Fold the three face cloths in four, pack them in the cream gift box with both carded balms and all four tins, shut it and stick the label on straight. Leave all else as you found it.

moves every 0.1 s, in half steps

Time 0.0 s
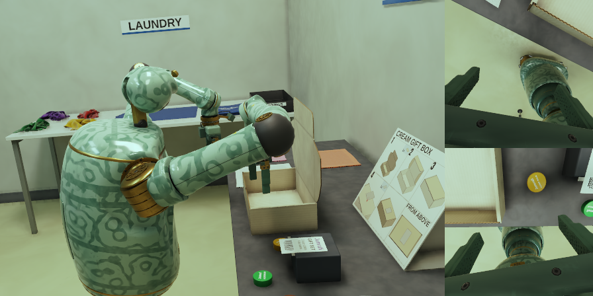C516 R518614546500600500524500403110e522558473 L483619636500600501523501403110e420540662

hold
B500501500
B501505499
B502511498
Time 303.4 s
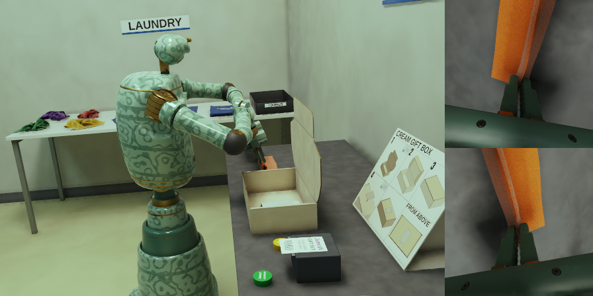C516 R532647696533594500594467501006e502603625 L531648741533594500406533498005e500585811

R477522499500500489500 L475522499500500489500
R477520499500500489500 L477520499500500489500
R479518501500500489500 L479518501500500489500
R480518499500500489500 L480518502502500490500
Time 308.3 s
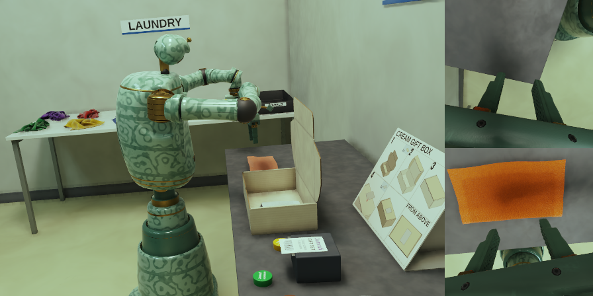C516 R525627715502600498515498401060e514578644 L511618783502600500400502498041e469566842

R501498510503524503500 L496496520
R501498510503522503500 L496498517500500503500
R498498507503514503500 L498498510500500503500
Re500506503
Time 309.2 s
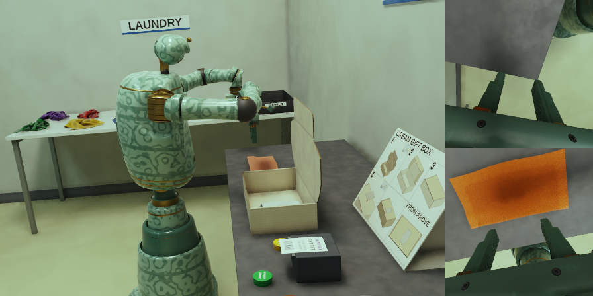C516 R525627717500600500502500400063e514577645 L511617786500600500400500498041e467566844

hold
hold
R499522501
R497546503
R498564504
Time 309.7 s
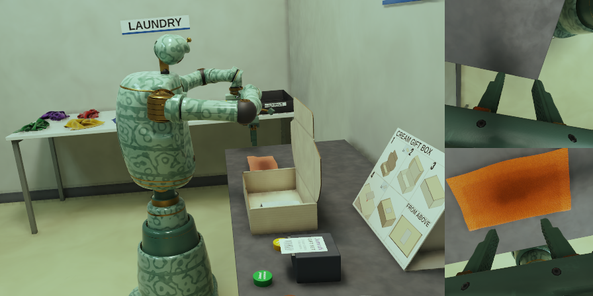C516 R525632717500600500502500400063e514581646 L511617786500600500400500498041e467566844

R498572504
R497576503e487562504
R496574504
R496568504
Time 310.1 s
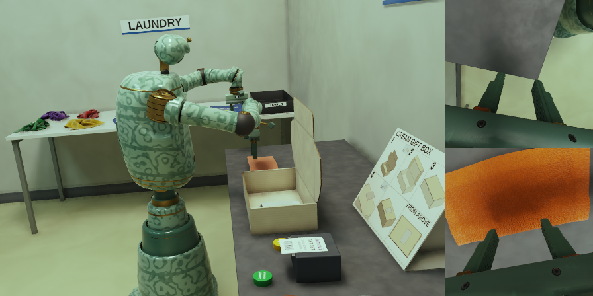C516 R525648718499600500502500400063e512592647 L511617786500600500400500498041e467566844

R497556503
R499530501
R499510501
R500500500501500499497
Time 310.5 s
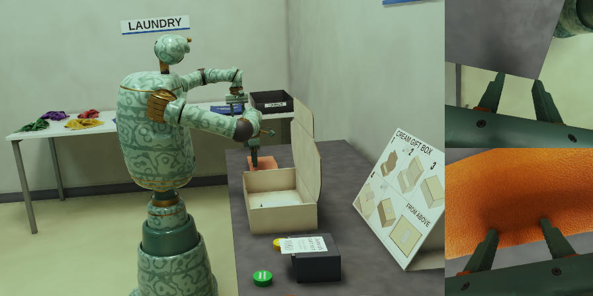C516 R524655719500600500502500400063e510597648 L511617786500600500400500498041e467566844

R500498500501500499496
hold
R500498500499500499503
hold
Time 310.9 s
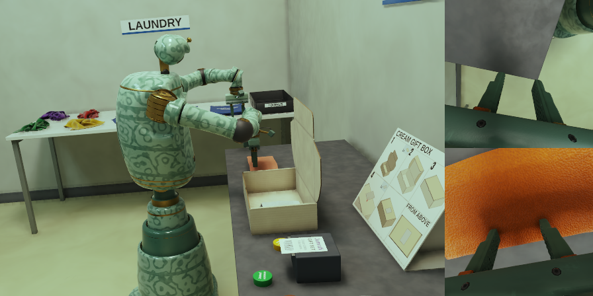C516 R525655719500600500502500400062e510597647 L511617786500600500400500498041e467566844

R499500499500500500500
R499500499
hold
R499500501
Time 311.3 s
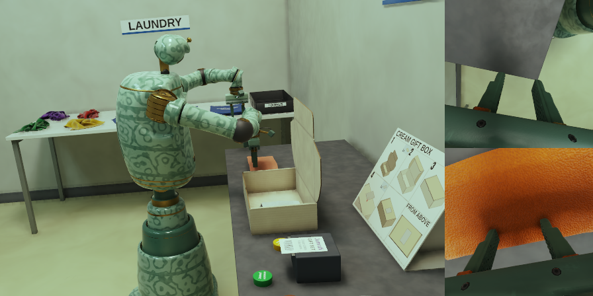C516 R525655719500600500502500400062e510597647 L511617786500600500400500498041e467566844

R499502501
R500504500
R499506499
R499506499
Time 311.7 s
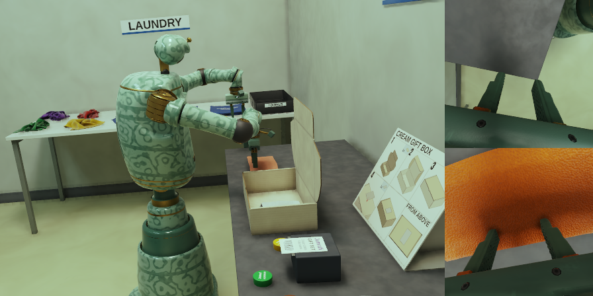C516 R525656719500600500502500400062e510598647 L511617786500600500400500498041e467566844

R499506499
R500506500
R500506500
R499506499
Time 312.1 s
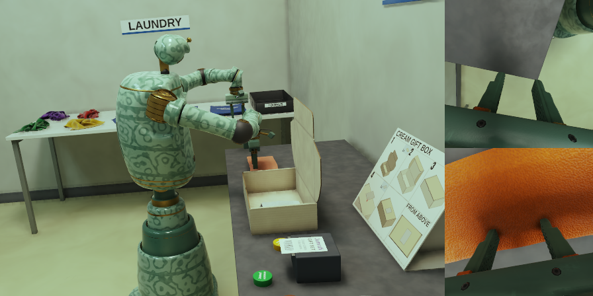C516 R525657719500600500502500400062e510599647 L511617786500600500400500498041e467566844

hold
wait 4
R500504500500500500493
hold
hold
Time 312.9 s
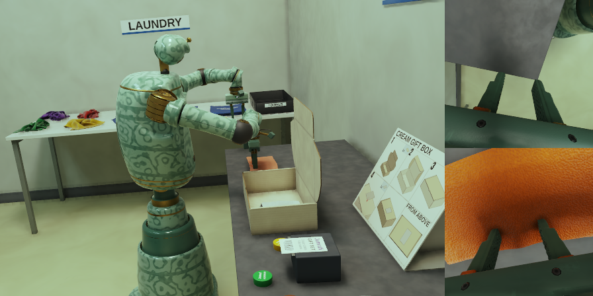C516 R525658719501600500502500400055e509599647 L511617786500600500400500498041e467566844

R499506499
R499506499500500500494
R499504499
hold
hold
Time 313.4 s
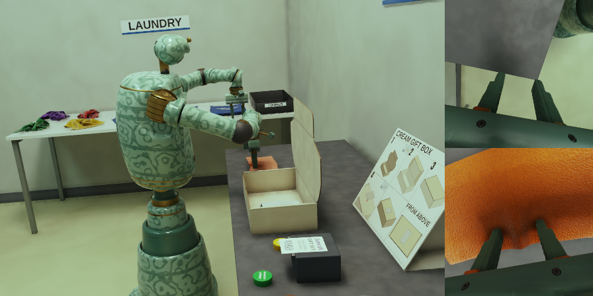C516 R525658719501600500502500400049e509599647 L511617786500600500400500498041e467566844

R499506499499500501493
hold
R500504500
hold
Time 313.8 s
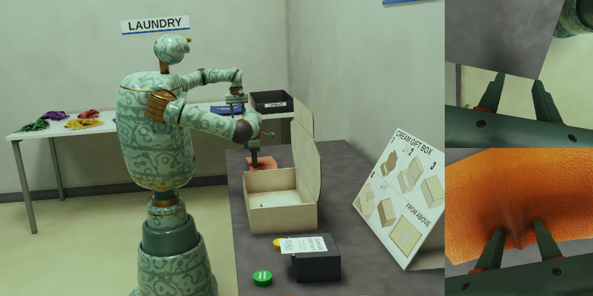C516 R525658719500600500502500400043e510599648 L511617786500600500400500498041e467566844

R499506499500500500494
hold
R499504499
hold
R499506499500500500494
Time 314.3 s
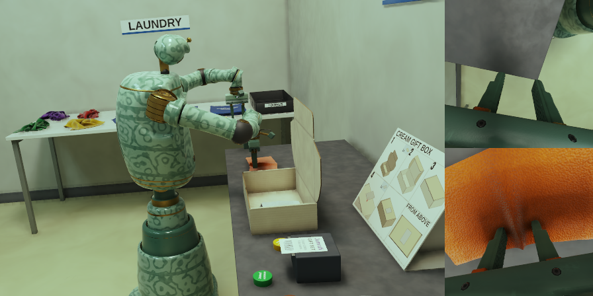C516 R525658719500600500502500400032e510599647 L511617786500600500400500498041e467566844

hold
hold
hold
R499504499500500500493
hold
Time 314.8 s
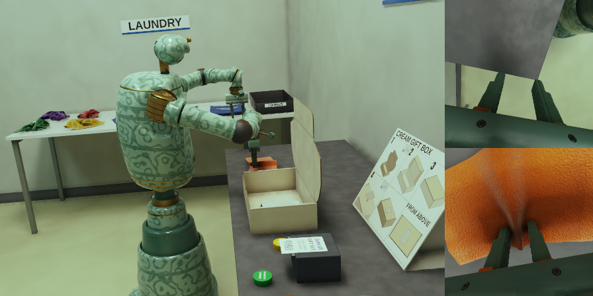C516 R525658719501600500502500400026e509599647 L511617786500600500400500498041e467566844

hold
hold
R500506500499500501493
hold
hold
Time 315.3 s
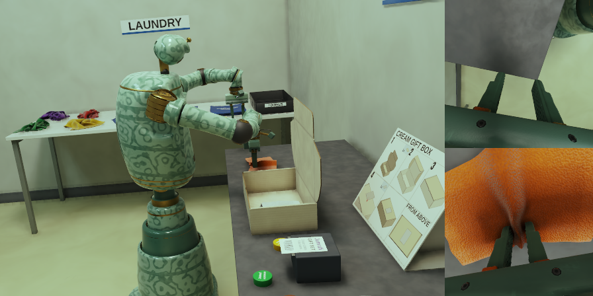C516 R525658719500600500502500400020e510599648 L511617786500600500400500498041e467566844

R499504499
R499504499500500500490
R499506499500500500490
R499506499500500500494
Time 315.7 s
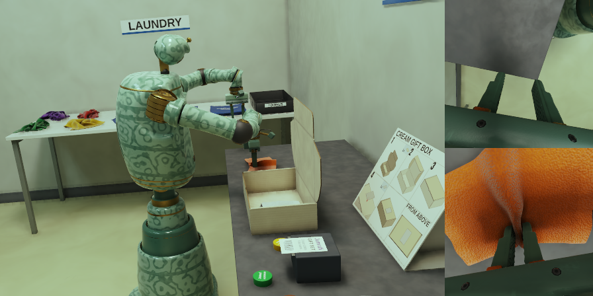C516 R525658719500600500502500400010e510599647 L511617786500600500400500498041e467566844

R499504499500500500494
R500504500500500500495
R500506500500500500495
R499506499500498500495
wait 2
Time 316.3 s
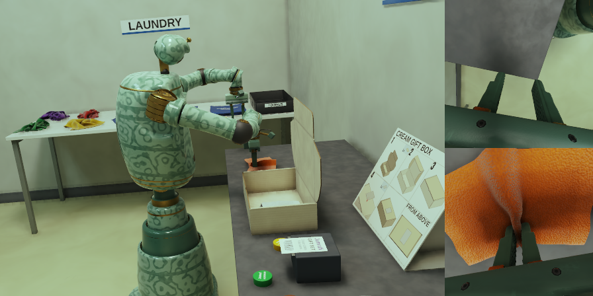C516 R525657719500600500502500400010e509599647 L511617786500600500400500498041e467566844

hold
R500482500
R499464499
R499454499
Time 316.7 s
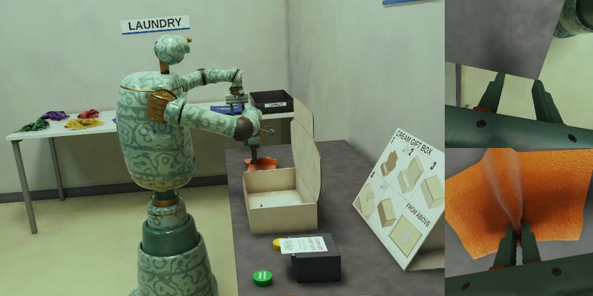C516 R525653719500600500502500400009e510596647 L511617786500600500400500498041e467566844

R499452499
R500450500
R500450500499502501500
R500450497
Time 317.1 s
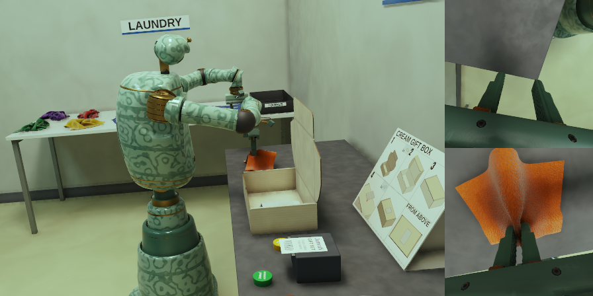C516 R525642718500600500501500400009e513589647 L511617786500600500400500498041e467566844

R500448494
R500444492e506466492
R502442487
R502440482
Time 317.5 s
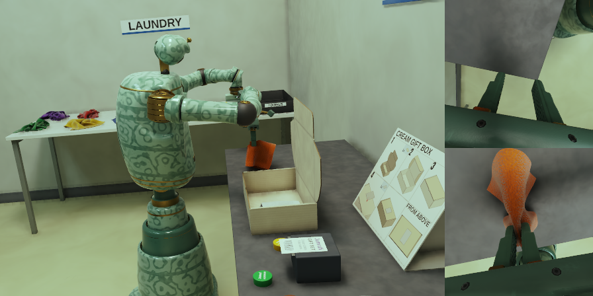C516 R525631716500600500501500400009e514581645 L511617786500600500400500498041e467567844

R502438476
R503438470
R503440465
R503444462e494464467
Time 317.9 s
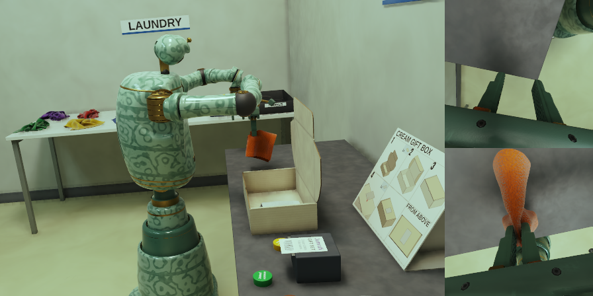C516 R526618710500600500501500400009e514571639 L511617786500600500400500498041e467567844

R502450460e493470466
R503460456e492474464
R503468453497500500500e489476461
R504472448e486478458
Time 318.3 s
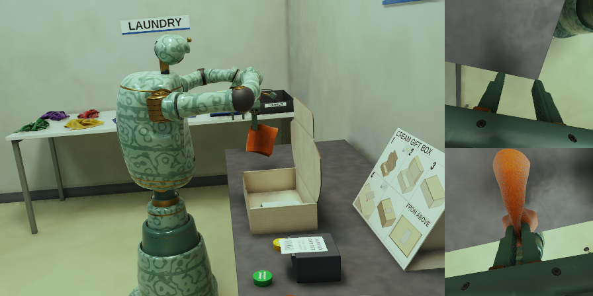C516 R526610700500600499501499400009e512565631 L511617786500600500400500498041e467566844

R502472441497500500500e484482453
R503476432
R504476428497498500500
R505478422
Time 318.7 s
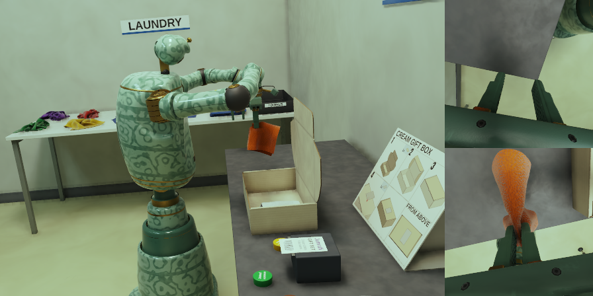C516 R527605686500600498502498400009e507562620 L511617786500600500400500498041e467567844

R505480417496500501500
R504482415496500501500
R504486415e461502440
R504490415496500498500e463508447
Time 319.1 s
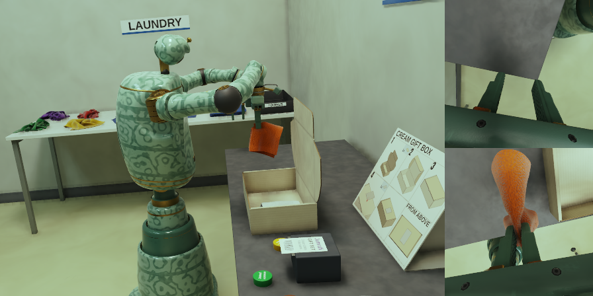C516 R528601668500600496502496400009e499560607 L511617786500600500400500498041e467567844

R504494415494500500500
R503496421494500500500
R503498421494500500500
R503500421494500500500
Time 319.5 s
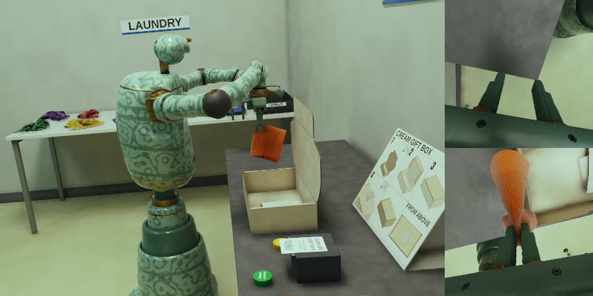C516 R529601651500600493502493400009e491562596 L511617786500600500400500498041e467566844

R503502418493500501500
R503502418493500501500
R503502421494500500500
R503502424494500500500
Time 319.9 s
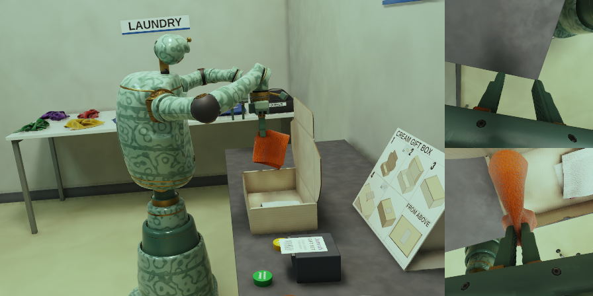C516 R530601634500599490502490401009e482563589 L511617786500600500400500498041e467566844

R503504427493500498500
R504504431492500500500e471514480
R503504435e474514483
R502506441494500500500e475510485
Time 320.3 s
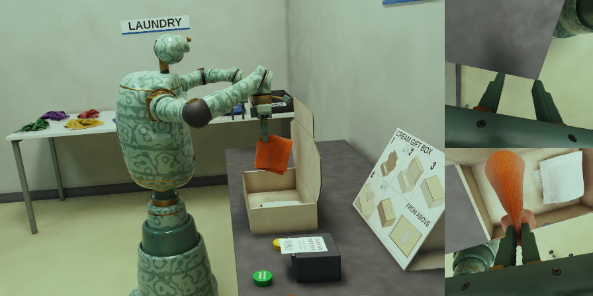C516 R530602619500599486502486401009e475565584 L511617786500600500400500498041e467566844

R502506446494500500500e482510489
R502506455494500500500
R502508458493500498500
R502512460492500500500
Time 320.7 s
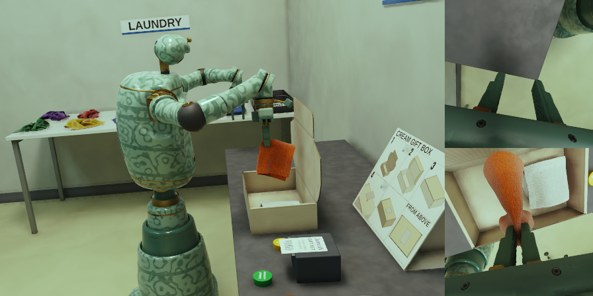C516 R531604609501598482502482402009e471568582 L511617786500600500400500498041e467566844

R500520465490500501500
R501532469489500500500
R503540470489500500500
R500544473490500498500
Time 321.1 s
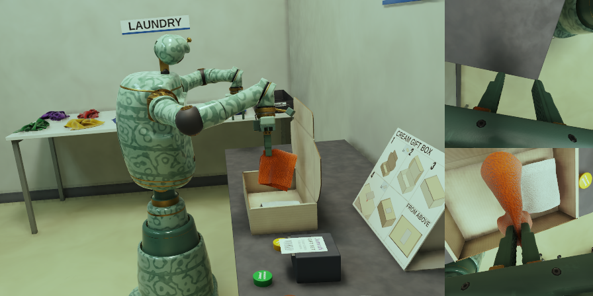C516 R532612603500597475501475403009e469570581 L511617786500600500400500498041e467566844

R500544476490500498500
R501528486
hold
hold
